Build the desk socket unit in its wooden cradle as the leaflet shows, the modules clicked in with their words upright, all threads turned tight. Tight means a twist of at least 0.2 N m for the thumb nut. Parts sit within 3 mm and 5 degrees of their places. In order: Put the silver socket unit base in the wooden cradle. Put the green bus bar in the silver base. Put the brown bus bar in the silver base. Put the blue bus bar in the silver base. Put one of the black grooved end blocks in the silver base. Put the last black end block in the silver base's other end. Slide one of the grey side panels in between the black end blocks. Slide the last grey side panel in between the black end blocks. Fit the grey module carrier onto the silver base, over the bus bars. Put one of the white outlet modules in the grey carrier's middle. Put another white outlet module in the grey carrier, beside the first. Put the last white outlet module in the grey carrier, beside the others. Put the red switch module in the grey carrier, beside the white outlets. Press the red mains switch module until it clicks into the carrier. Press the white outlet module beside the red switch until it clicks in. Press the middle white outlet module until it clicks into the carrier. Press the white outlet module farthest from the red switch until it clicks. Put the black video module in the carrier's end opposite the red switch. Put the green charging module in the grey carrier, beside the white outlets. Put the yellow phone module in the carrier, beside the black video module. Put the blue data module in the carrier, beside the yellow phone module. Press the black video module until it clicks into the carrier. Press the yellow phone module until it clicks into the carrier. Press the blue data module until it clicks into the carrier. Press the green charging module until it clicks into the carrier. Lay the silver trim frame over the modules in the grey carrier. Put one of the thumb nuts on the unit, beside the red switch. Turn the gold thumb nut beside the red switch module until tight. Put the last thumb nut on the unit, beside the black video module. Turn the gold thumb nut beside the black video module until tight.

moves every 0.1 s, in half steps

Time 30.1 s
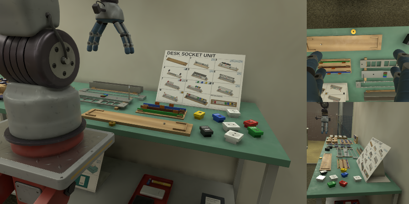C518 R463513431500600500405500531126t518426647i518574647m482574647r482426647e437409351

hold
R496498506t500504500i500496500m500496500r500504500
R493496516500502500500t500507500i500493500m500493500r500507500
R486506535500510500500t500510500i500490500m500490500r500510500
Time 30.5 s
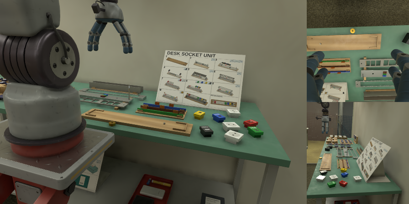C518 R462512434500600500405500532121t518432647i518568647m482568647r482432647e437409352

R479526551500522500500t500510500i500490500m500490500r500510500
R472548568500538500500t500509500i500490500m500490500r500510500
R467562580500552500500t500507500i500489500m500489500r500511500
R463570590502560500500t500505500i500489500m500489500r500511500
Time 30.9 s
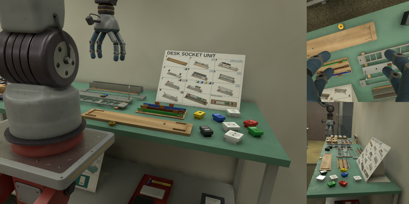C518 R456522448500600499418501557097t518443647i518555647m482555647r482445647e441409367

R463576594502562500500t500505500i500489500m500489500r500511500
R461576594502564502500t500506500i500490500m500490500r500510500
R461578596502564502500t500507500i500496500m500496500r500504500
R461576594502566500500t500508500i500496500m500496500r500504500
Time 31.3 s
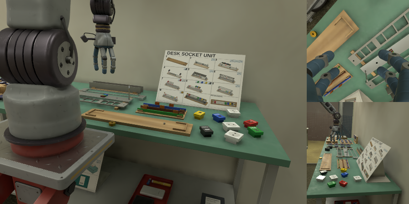C518 R448537467500600499451500587080t518450647i518546647m482546647r482454647e442414391

R461578596502566500500t500502500i500492499m500492499r500508499
R461576594502566500500t500518499i500468494m500468494r500532494
R461576596502564500500t500499500i500501500m500501500r500499500
R463574592502562500500t500500499i500508501m500508501r500492501
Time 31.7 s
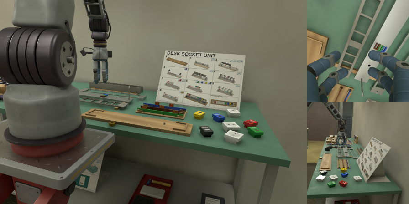C518 R440553486500600499494501600057t518459647i518532646m482532646r482468646e439425414

R463574590502562500500t500502500i500510502m500510502r500490502
R467568580502554502500t500503500i500504500m500504500r500496500
R472560570502542502500t500499500i500504500m500504500r500496500
R481546551502526500500t500496500
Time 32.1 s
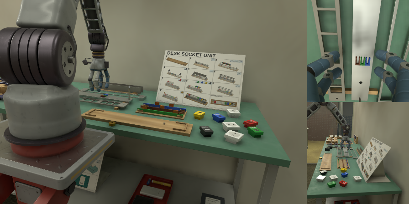C518 R434565500500600499526501597065t518459647i518540647m482540647r482460647e436438431

R486536533502512500500
R493522516
R498510508
R500502502
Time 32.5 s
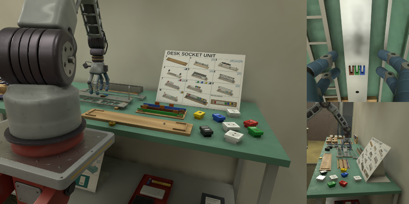C518 R432570505500600500531500595072t518456647i518544647m482544647r482456647e435443436

hold
hold
R494506500500502500500
R486514501
R482524503498502500500
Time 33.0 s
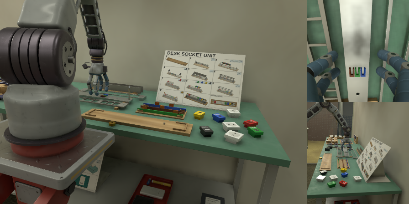C518 R431571505500600500532500595072t518456647i518544647m482544647r482456647e434444437

R484526503
R490524503
R494518500
R498512500
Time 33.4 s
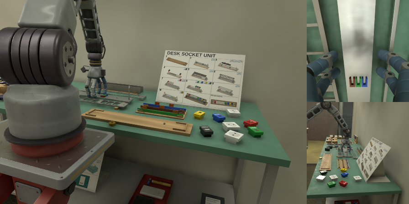C518 R429576505500600499532501595072t518456647i518544647m482544647r482456647e433447439

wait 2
Rt500502500i500499500m500499500r500501500
Rt500505500i500495500m500495500r500505500
hold
Rt500505500i500495500m500495500r500505500
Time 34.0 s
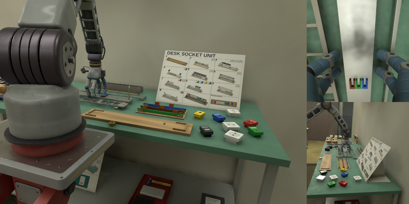C518 R429577505500600499532501595065t518460647i518541647m482541647r482459647e433447440

Rt500505500i500495500m500495500r500505500
Rt500505500i500495500m500495500r500505500
Rt500505500i500495500m500495500r500505500
Rt500505500i500495500m500495500r500505500
